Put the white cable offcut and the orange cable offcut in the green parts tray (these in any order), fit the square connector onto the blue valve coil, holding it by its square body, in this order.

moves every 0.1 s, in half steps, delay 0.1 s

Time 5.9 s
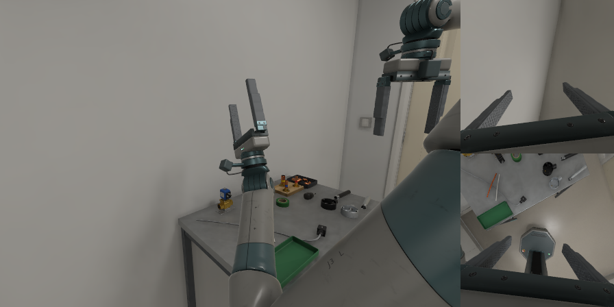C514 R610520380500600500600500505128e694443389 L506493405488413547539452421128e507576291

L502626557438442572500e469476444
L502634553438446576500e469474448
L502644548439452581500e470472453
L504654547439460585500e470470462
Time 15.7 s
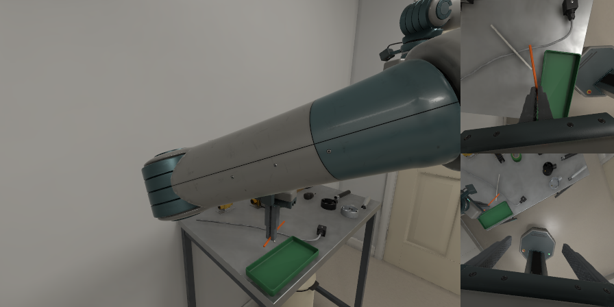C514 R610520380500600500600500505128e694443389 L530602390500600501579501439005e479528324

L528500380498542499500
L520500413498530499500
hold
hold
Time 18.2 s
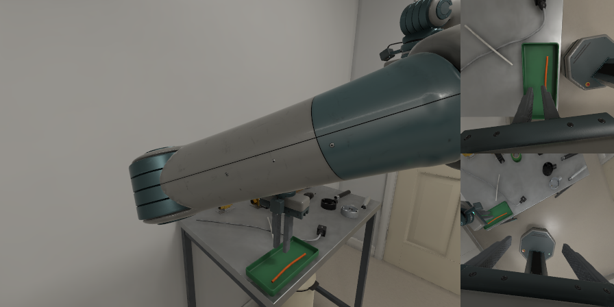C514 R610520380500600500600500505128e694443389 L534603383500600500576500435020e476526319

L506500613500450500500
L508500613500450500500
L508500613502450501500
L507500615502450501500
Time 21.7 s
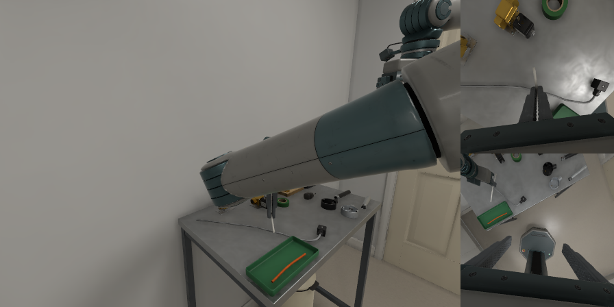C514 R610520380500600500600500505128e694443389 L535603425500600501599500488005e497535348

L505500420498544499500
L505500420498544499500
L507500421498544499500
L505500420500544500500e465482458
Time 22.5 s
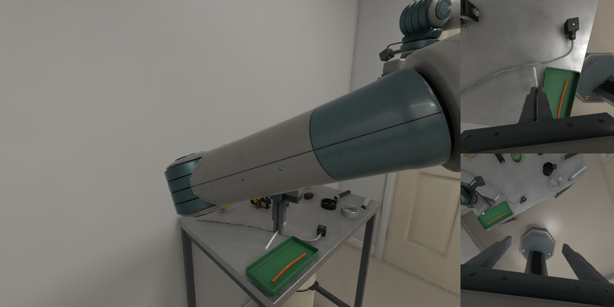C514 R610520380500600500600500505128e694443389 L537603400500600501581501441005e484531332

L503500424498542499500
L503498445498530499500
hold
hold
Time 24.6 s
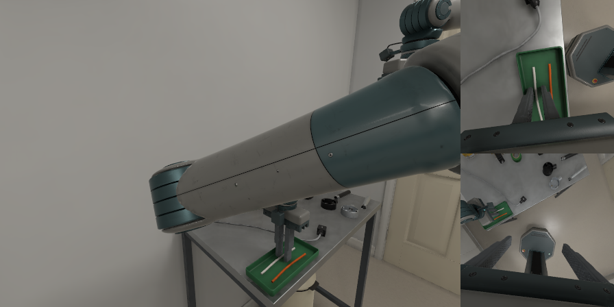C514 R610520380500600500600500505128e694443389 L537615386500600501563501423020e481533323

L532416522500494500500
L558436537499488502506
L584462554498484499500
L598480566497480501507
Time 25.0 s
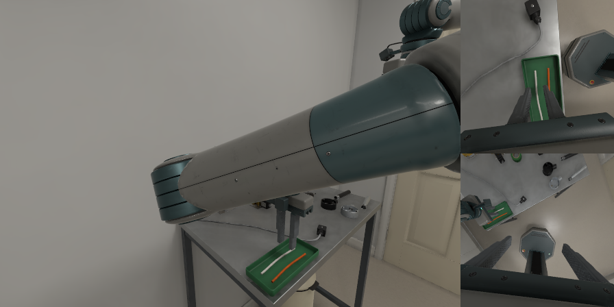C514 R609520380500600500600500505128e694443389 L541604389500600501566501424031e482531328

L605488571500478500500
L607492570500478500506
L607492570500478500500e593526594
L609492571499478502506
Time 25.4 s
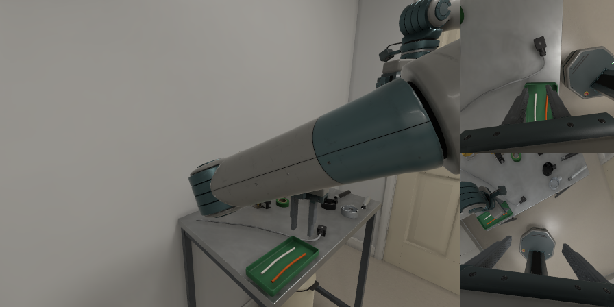C514 R610520380500600500600500505128e694443389 L558602401500600500574500433044e495538343

L609492571499478502500
L604492569502480501500
L575494548502486501500
hold
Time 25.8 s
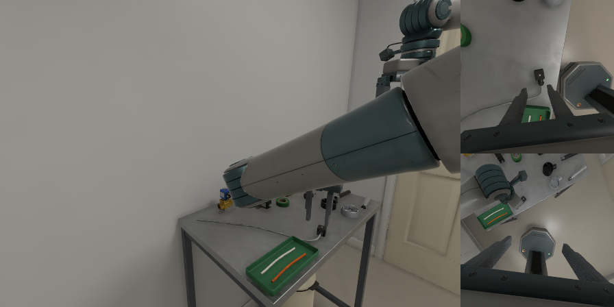C514 R610520380500600500600500505128e693443389 L575601413500600499582500443050e511541358

hold
hold
hold
hold
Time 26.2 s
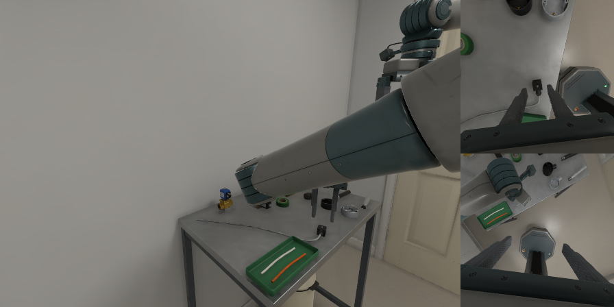C514 R610520380500600500600500505128e693443389 L580600416499600500584500445050e516541362

L503526499
L503554497501500498500
L502570494
L500566496
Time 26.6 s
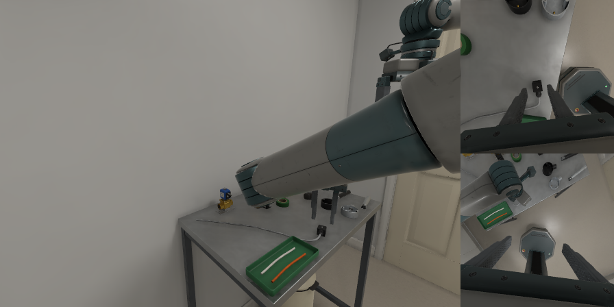C514 R610520380500600500600500505128e693443389 L580604416500600500584500445050e516543361

L501546498
L503528499
hold
hold
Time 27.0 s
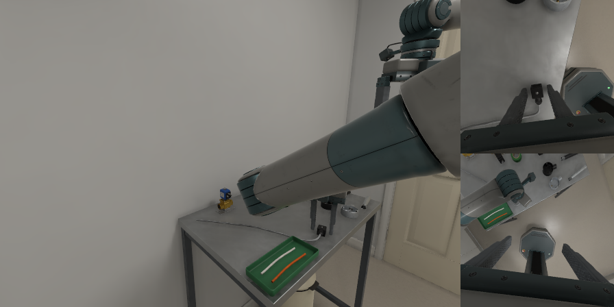C514 R609520380500600500600500505128e693443389 L580613416500600500584500445050e517547359

hold
L501498498500500500460
L501498498500500500460
L501498498500500500460
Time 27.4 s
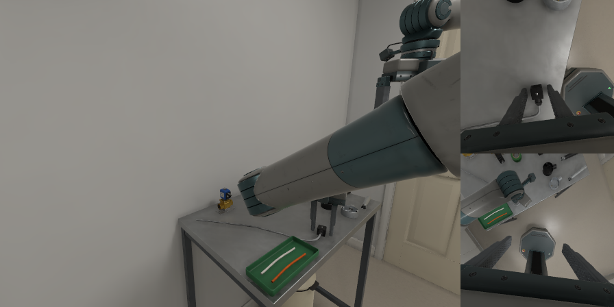C514 R610520380500600500600500505128e693443389 L580614416500600500584500445035e517547359

L501498498500500500473
hold
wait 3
L498458499503500503500
L490424503506502507500
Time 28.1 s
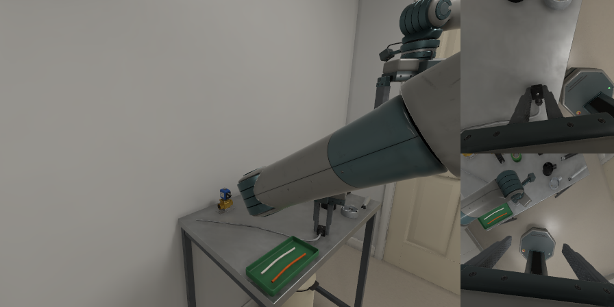C514 R610520380500600500600500505128e693443389 L580614416500600500584499445027e517547358

L473414513511504515500
L454430522516506524500
L438452531521508533500
L428462538526508537500
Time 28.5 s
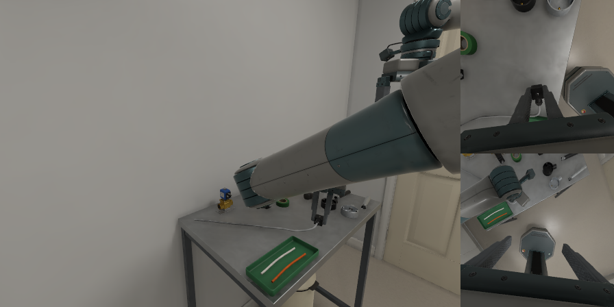C514 R610520380500600500600500505128e693443389 L576603418494600505582508444027e515542361

L424468538527508539500
L427470535528508537500
L449478524519506527500
L473486513511504515500
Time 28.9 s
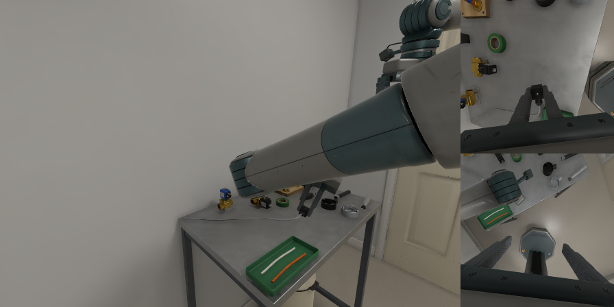C514 R610520380500600500600500505128e693443389 L564597424474594520575533443027e512537362

hold
hold
hold
hold
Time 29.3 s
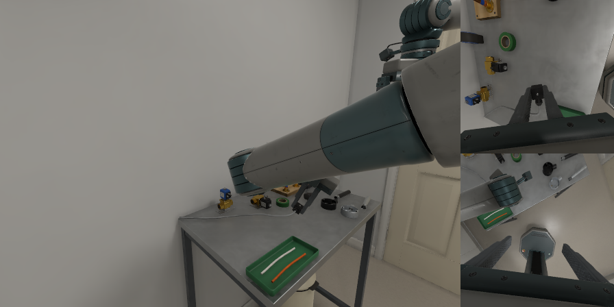C514 R610520380500600500600500505128e693443389 L560596426468591525572541444027e511536362

L477492510511504511500
L450488523519506521500e483484495
L430484534527508528500
L424482538530510532500
L423480540529510534500
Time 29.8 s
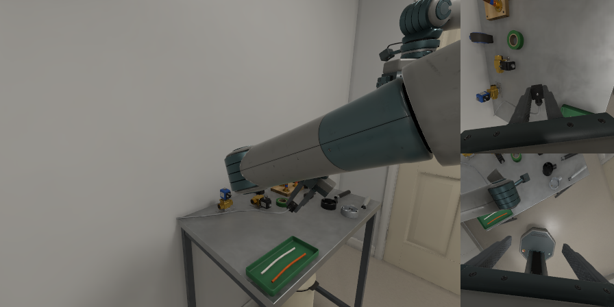C514 R610520380500600500600500505128e693443389 L552595430459584535565554447027e507534360

L424478538529510534500
L426480537532510533500
L426480537532510533500
L429482536532508533500
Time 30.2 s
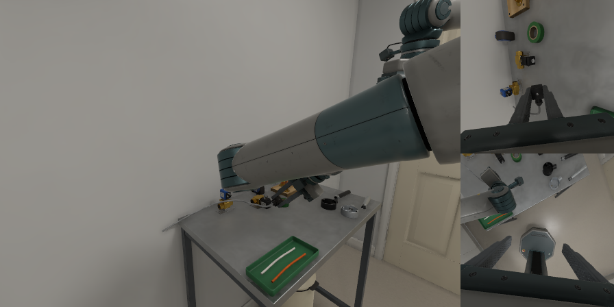C514 R610520380500600500600500505128e693443389 L540592436448570549552571453027e504533358

L429482536532508533500
L432484533532508533500e486502486
L433484531533508531500
L437484532533508531500
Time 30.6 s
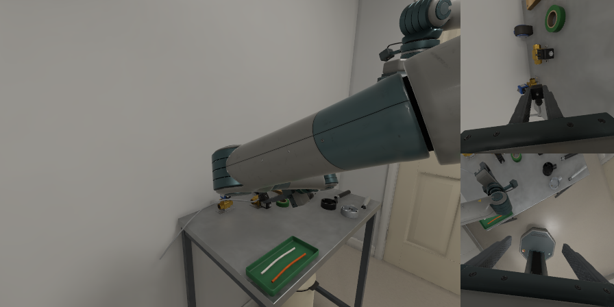C514 R610520380500600500600500505128e693443389 L528590442440550562535587465027e501533354

L438484531533508531500
L440486530533510531500
L441486528533510531500
L441488528533510531500
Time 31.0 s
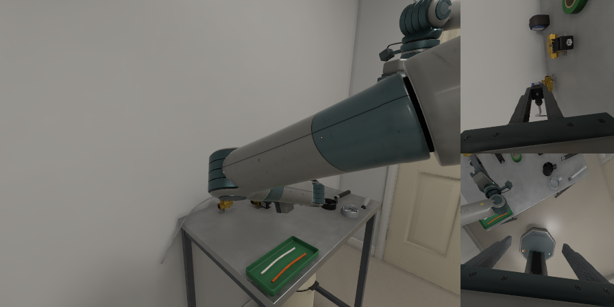C514 R610520380500600500600500505128e694443389 L517588448436526572518597481027e499535351

L446486526532508528500e510518497
L463490517524506521500e510512502
hold
hold
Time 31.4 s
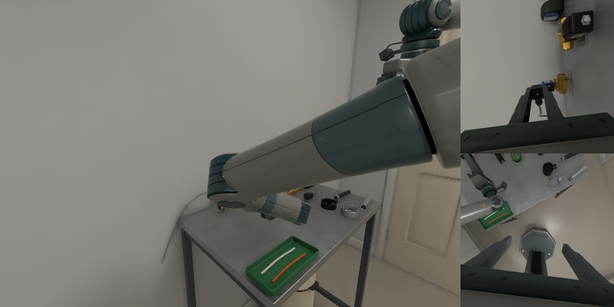C514 R609520380500600500600500505128e694443389 L508586452437503578502600498027e500537350

hold
hold
hold
hold
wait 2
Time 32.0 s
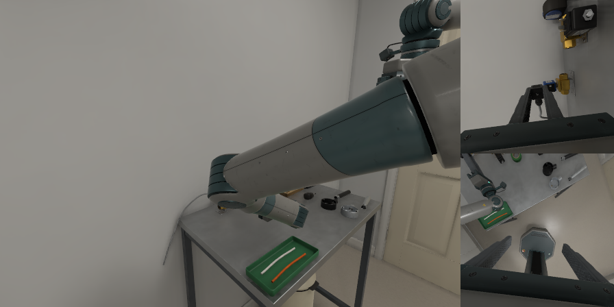C514 R609520380500600500600500505128e694443389 L507586453438500578500600500027e500537350

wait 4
L489516500
L476534501
L464550503499498502500
L464552504
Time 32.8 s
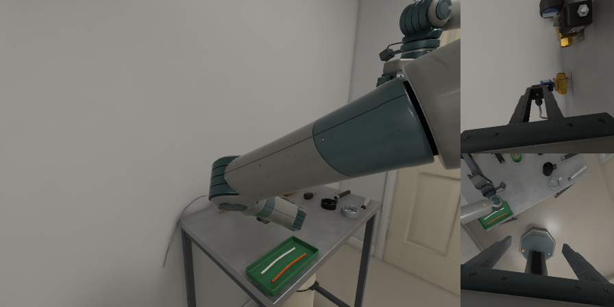C514 R610520380500600500600500505128e694443389 L504590453438500578500600500027e500539350

L470538509
L478518512
L483504515
L488498513
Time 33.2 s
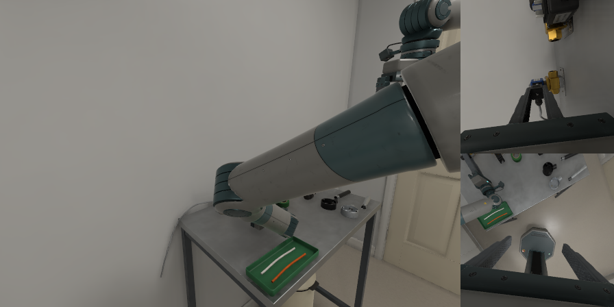C514 R609520380500600500600500505128e694443389 L499596455437500578499600500027e502542349

L495496511
L501496507
L503494503
L502492501
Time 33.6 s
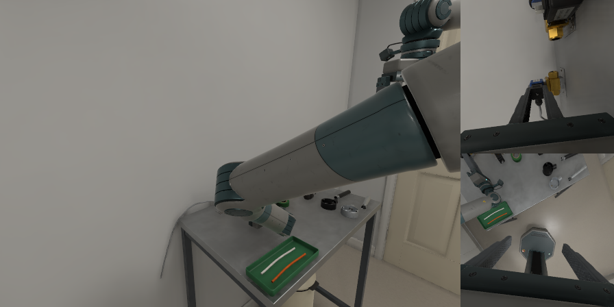C514 R610520380500600500600500505128e694443389 L498596457437500577500600500027e503542350

L499492497
L497494497
L497496497502500501500
L497500497
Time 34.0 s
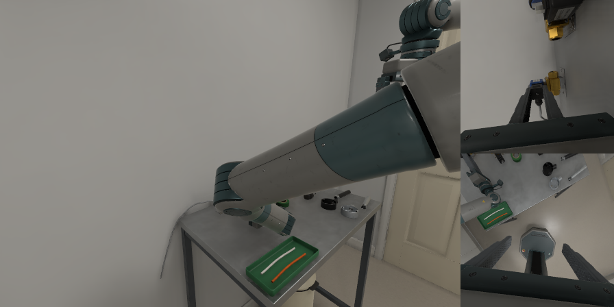C514 R610520380500600500600500505128e694443389 L498596457437501578500600499027e503542350

L498500499
L502500501
L503498503
hold
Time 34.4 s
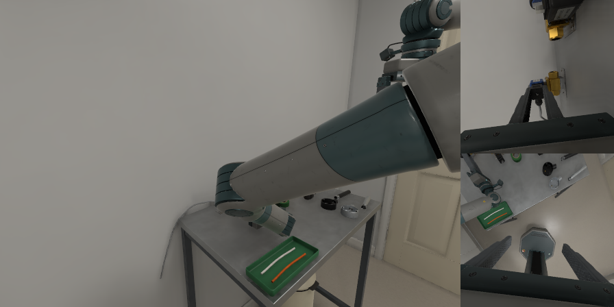C514 R610520380500600500600500505128e694443389 L498596457437500577500600500027e503542350

L498496506
L493496506
L493496506
hold
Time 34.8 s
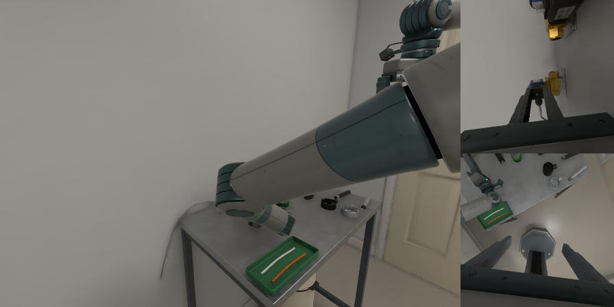C514 R610520380500600500600500505128e693443389 L498596457437500577500600500027e503542350

hold
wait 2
L497496503
L495496507
L490496513e508494512
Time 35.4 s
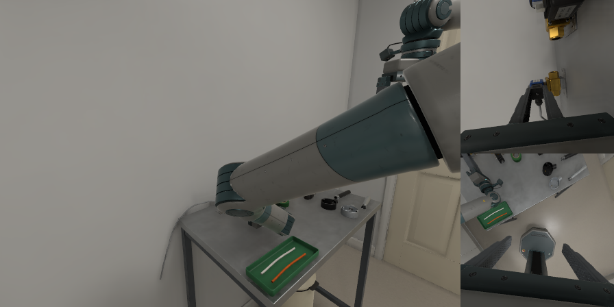C514 R610520380500600500600500505128e694443389 L497596457437500577500600500027e503542350

L486496518
L482496523
L479496524
hold
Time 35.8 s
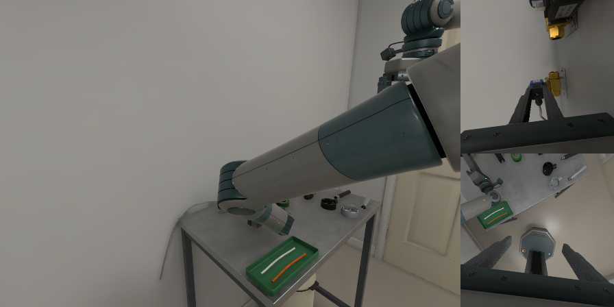C514 R610520379500600500600500505128e693443389 L497596458437500577500600500027e504542351

L488496513
L497496503
R500500500 L502496496
L505496493
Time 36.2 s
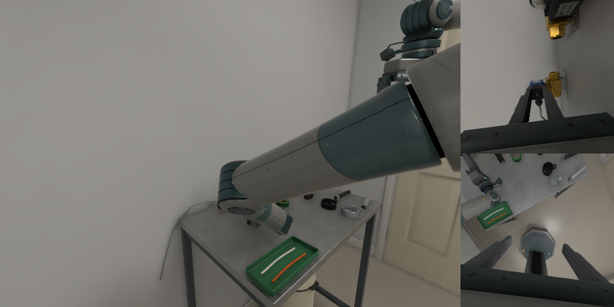C514 R610520380500600500600500505128e693443389 L496596458437500577500600500027e504542351

L507496492
hold
R504496495
hold
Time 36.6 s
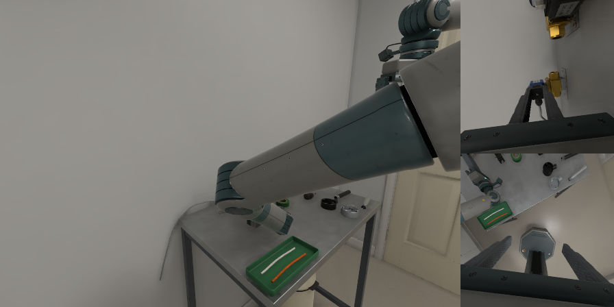C514 R609520380500600500600500505128e693443389 L496596458437500577500600500027e503542351

R504498495
R504498495
hold
L504496495
L503496499500500500517
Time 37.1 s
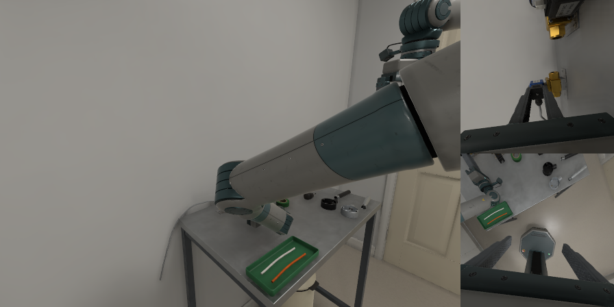C514 R609520380500600500600500505128e694443389 L496596458437500577500600500027e503541351

hold
hold
hold
L502498494
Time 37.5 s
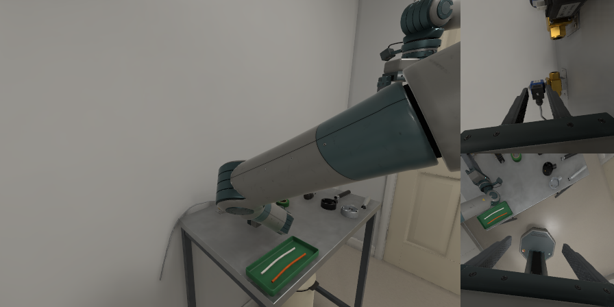C514 R610520380500600500600500505128e694443389 L497596458437500577500600500044e504542351

L518498477
L535492456
L544472447
L540446449e474478489
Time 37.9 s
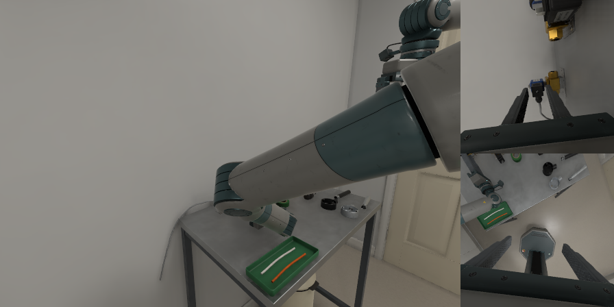C514 R609520380500600500600500505128e694443389 L500596455437500577500600500044e503542350

L531412461e464458492
L522392472e461448495
L514412482
L508446490
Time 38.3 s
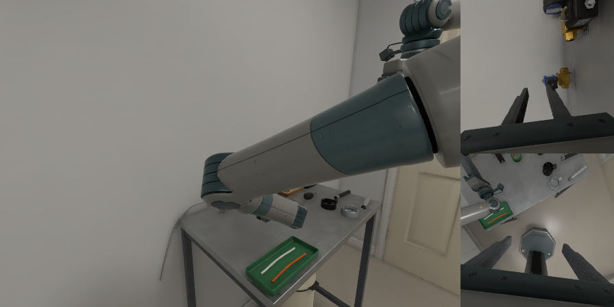C514 R610520380500600500600500505128e694443389 L505583448437501578500600500044e497536347

hold
hold
hold
hold
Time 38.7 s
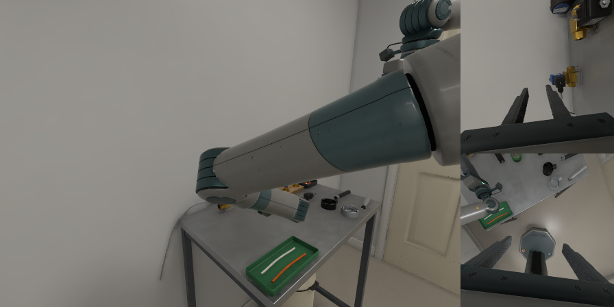C514 R610520380500600500600500505128e694443389 L505579448437500577500600500044e494533347

hold
hold
hold
hold
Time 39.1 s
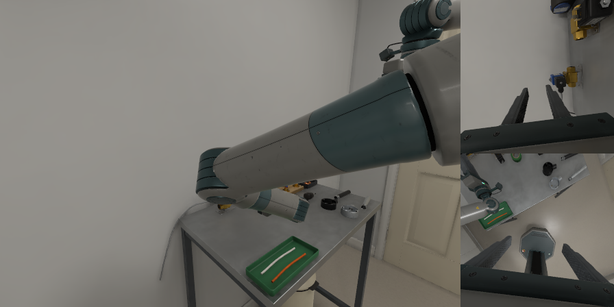C514 R610520380500600500600500505128e694443389 L505578448437500577500600500044e495533347

hold
hold
hold
hold
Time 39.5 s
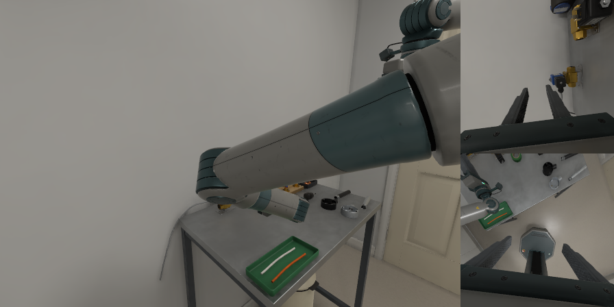C514 R610520380500600500600500505128e694443389 L505579448437500577500600500044e495533347

done
